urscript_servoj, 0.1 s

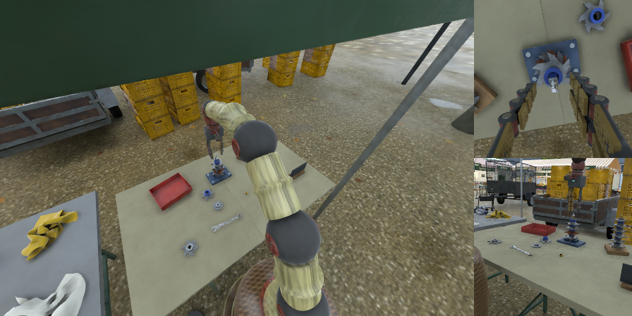R joints -9 31 17 62 1 69 -1, 741 121 212, -1 1 -100, -18 98 1, 48. Torso joints 163. Base. Camera 60 172 856, 68 -18 -71, -25 -97 0
servoj([-0.1626, 0.5476, 0.3034, 1.0782, 0.0142, 1.2085, -0.0207])
rq_move(162)
set_torso([0.163])
set_base([0.000, 0.000, 0.0000])

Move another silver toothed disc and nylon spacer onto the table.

servoj([-0.1648, 0.5552, 0.3337, 1.1012, 0.0101, 1.1415, -0.0182])
